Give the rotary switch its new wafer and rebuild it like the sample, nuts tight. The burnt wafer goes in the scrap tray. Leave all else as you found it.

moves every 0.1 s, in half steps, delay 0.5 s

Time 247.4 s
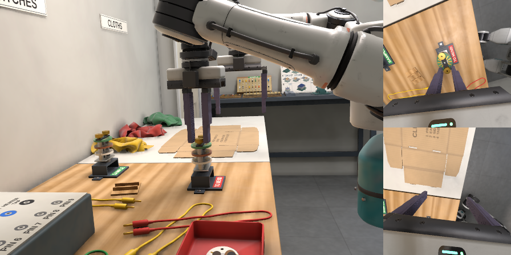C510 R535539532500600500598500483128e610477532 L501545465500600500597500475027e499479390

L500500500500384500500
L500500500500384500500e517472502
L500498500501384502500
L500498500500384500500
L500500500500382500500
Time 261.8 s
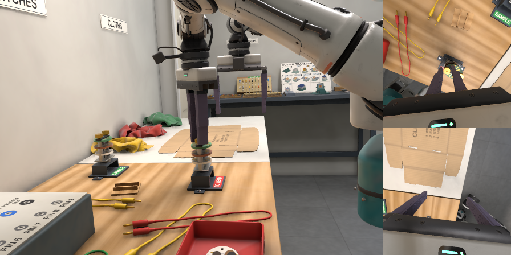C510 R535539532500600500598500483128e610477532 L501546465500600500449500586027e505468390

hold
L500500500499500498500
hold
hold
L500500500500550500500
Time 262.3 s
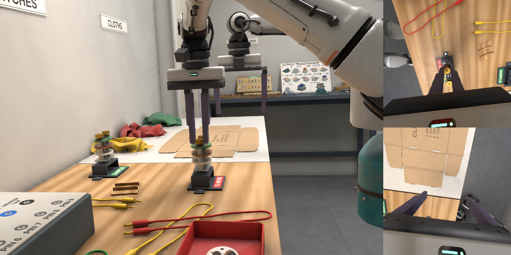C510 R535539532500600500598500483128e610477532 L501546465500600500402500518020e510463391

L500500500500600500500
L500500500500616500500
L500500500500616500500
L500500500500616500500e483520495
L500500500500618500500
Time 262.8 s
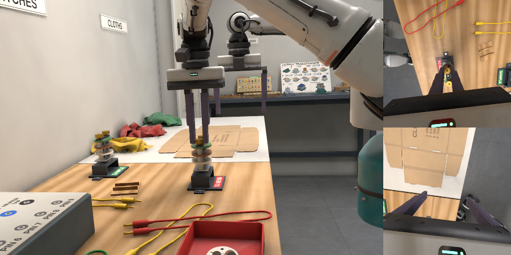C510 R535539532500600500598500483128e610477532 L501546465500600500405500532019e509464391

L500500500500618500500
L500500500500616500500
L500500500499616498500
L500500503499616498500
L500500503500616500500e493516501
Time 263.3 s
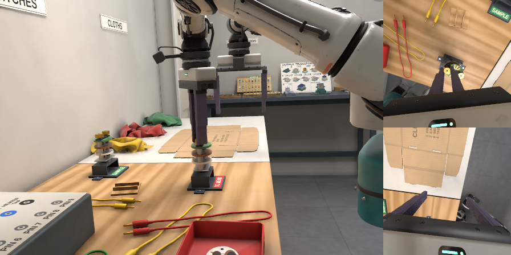C510 R535538532500600500598500483128e610477532 L502546465500600500476500597019e505469390

L500500503500618500500
L500500503500618500500
L500500503502616499500
L501500502502616499500
L501500502502618499500
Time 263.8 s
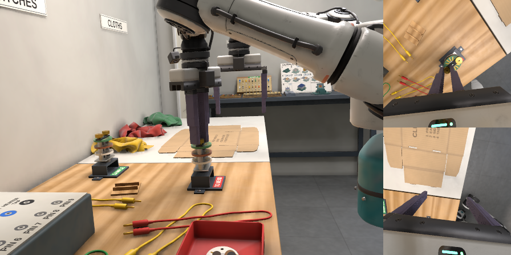C510 R535539532500600500598500483128e610477532 L501546464500600499584500555019e500477390

L501500502502618499500e496512501
L501500502502618499500
L501500502500616500500
L501500502500616500500
L501500502500618500500
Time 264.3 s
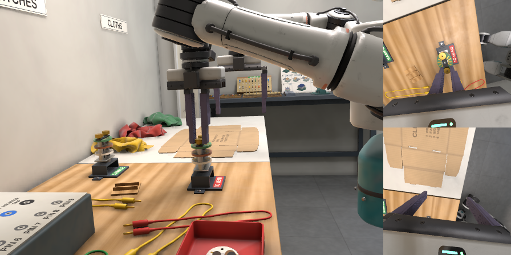C510 R535539532500600500598500483128e610477532 L501546464500600499591500459019e498481390

L501500502500618500500
L501500502500616500500e497510502
L503500500500616500500
L503500500500618500500
L503500500500610500510
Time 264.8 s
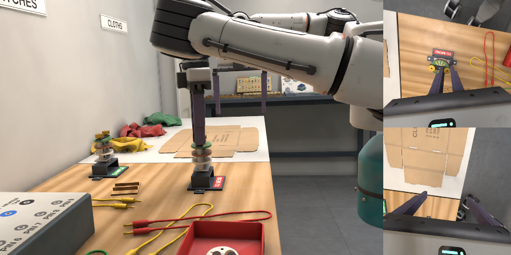C510 R535539532500600500598500483128e610478531 L501546465499600500502500400019e497486390

L503500500500568500508
hold
hold
hold
hold
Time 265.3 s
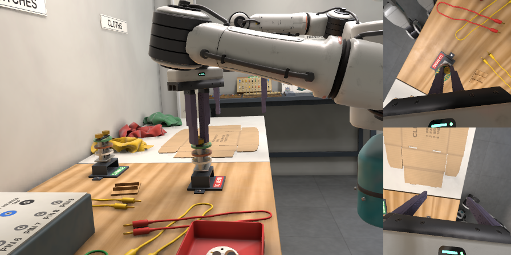C510 R535539532500600500598500483128e610477532 L501546465500600501411500454019e496489390

L497500500500492500500
L497500500500454500500e503488500
L500500500500412500500
L502500499499394498500
L500500500499390498500
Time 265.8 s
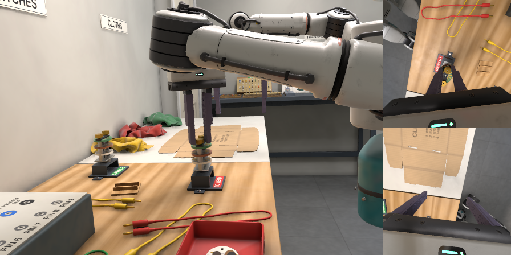C510 R535539532500600500598500483128e610477532 L502546465500600501404500472027e495491390

L500500500500390500500
L500500500500390500500
L500500500500390500500e506482498
L500500500500390500500
L500500500500392500500
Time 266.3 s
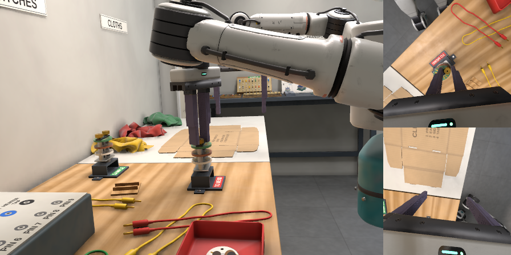C510 R535539532500600500598500483128e610477532 L501546465500600500441500419027e496488390

L500500500500392500500
L500500500500390500500
L500500500500390500500e506482498
L500500500500390500500
L500500500500390500500
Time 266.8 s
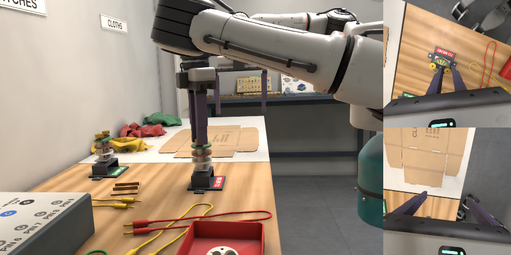C510 R535539532500600500598500483128e610478531 L501546465500600500542500409027e497485390

L500500500500390500500
L500500500500392500500e510478500
L500500500500392500500
L500498500500390500500
L500500500500390500500
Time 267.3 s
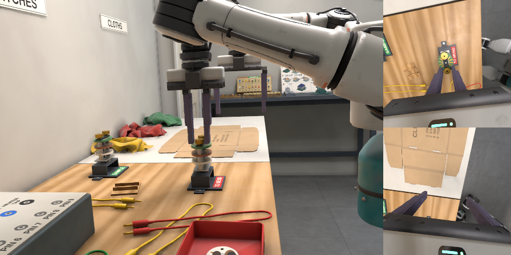C510 R535539532500600500598500483128e610477532 L501546465500600500600500491027e499481390

L500500500500398500473
L500500500500438500500
L500500500498478501500
hold
hold
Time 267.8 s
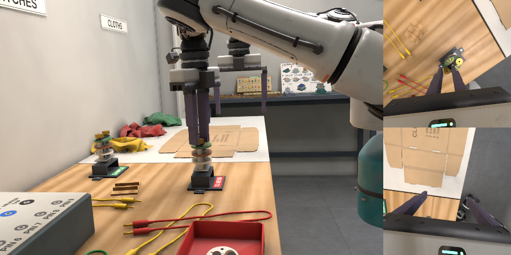C510 R535539532500600500598500483128e610478532 L501546465501600500558500582027e501475390

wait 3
L501500502500546500500
L501500502500592500500e493512498
L501500502500606500500
L501500502500606500500
L501500502500606500500
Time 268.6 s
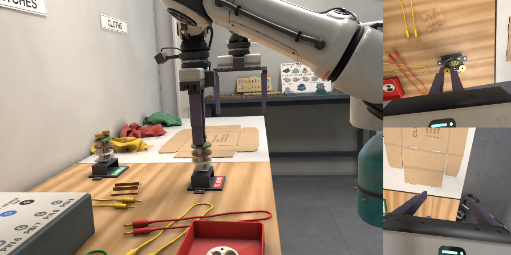C510 R535539532500600500598500483128e610478531 L501546465500600500522500598019e502473390

L501500502500606500500
L501500502500606500500
L501500502500608500500e494512499
L500500500500608500500
L500500500500606500500
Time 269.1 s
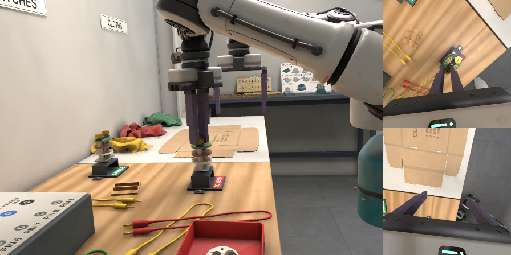C510 R535539532500600500598500483128e610477532 L501546465500600500582500557019e500477390

L500500500500606500500
L500500500500606500500
L500500500500606500500
L500500500500606500500
L501500502500606500500e498508501
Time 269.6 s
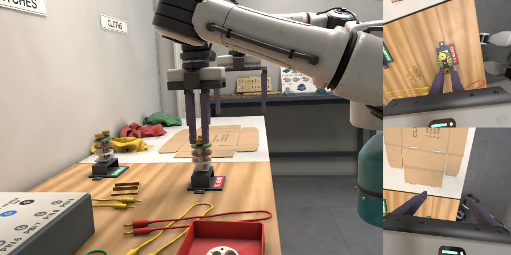C510 R535539532500600500598500483128e610477532 L501546465500600500591500460019e498481390

L501500502500604500500
L501500502500606500500
L501500502500602500500
L498500501500564500500
L500500503500522500500
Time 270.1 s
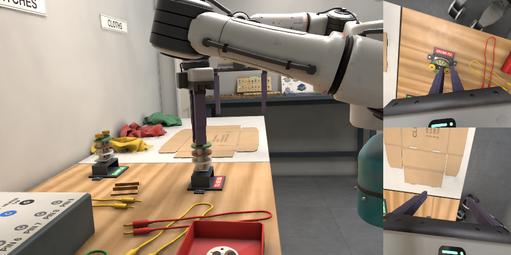C510 R535539532500600500598500483128e610477532 L501546465499600500514500401019e497486390

hold
L501500502
L501500502500504500500
L501500502500528500500
L501500502500550500500
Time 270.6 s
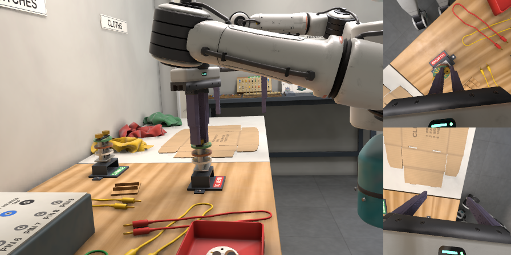C510 R535539532500600500598500483128e610478531 L501546465500600500434500425019e496489390

L501500502500538500500
hold
L501500502500506500500
hold
hold
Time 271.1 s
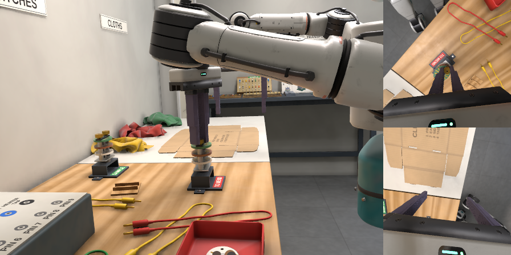C510 R535539532500600500598500483128e610478531 L501546465500600500426500433019e496489391

L501500502502504499516
hold
hold
L501500502500502500500
hold
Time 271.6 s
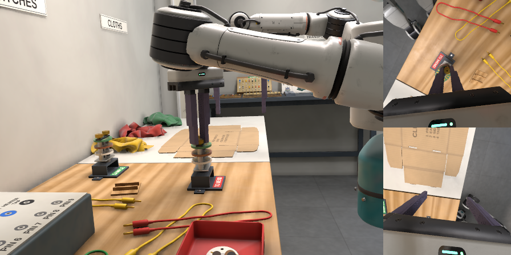C510 R535539532500600500598500483128e610478531 L501546465500600500416500446018e496490391

hold
L499498498
L499482498
L498464494500498500521
L490456467500482500500
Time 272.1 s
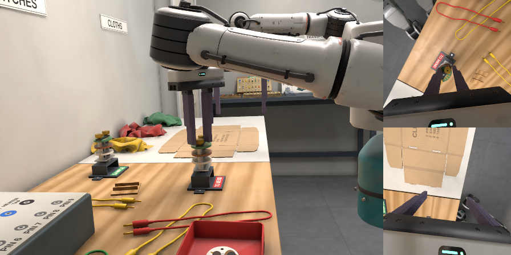C510 R535539532500600500598500483128e610478532 L502546465500600500415500447034e496490391

L479456438500464500540e491472441
L471466415500452500540
L467476404499446498540
L466482399499446498538
L468484405499448498531
L475488423499456498500
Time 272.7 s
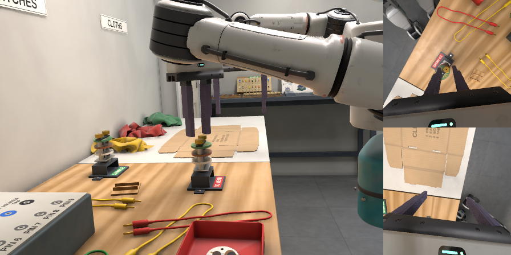C510 R535539532500600500598500483128e610478532 L500539462500600500419500442036e496487388

L483492447498470501500
L492496473498484501500
L497498492
hold
hold
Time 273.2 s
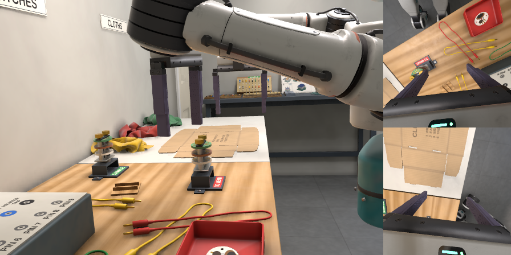C510 R535539532500600500598500483128e610478532 L491532434500600501460501408128e493485360

hold
hold
hold
hold
hold
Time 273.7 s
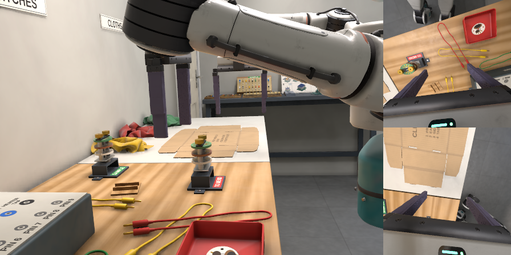C510 R535539532500600500598500483128e610478532 L489531429500600500470500405128e493485357

hold
hold
hold
hold
hold
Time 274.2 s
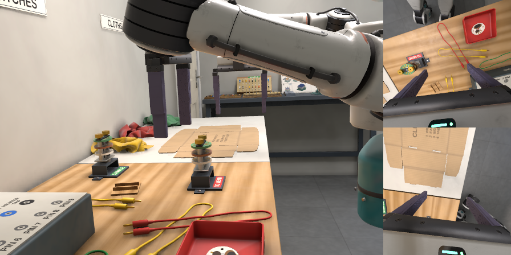C510 R535539532500600500598500483128e610478531 L489531429500600500470500405128e493485357

hold
hold
hold
hold
hold
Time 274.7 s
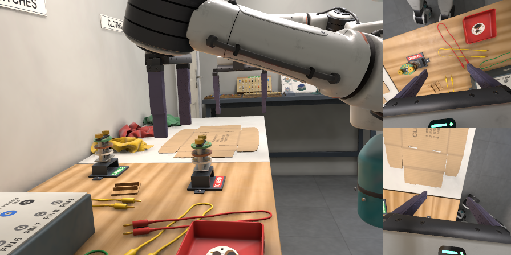C510 R535539532500600500598500483128e610478531 L489531429500600500470500405128e493485357

done
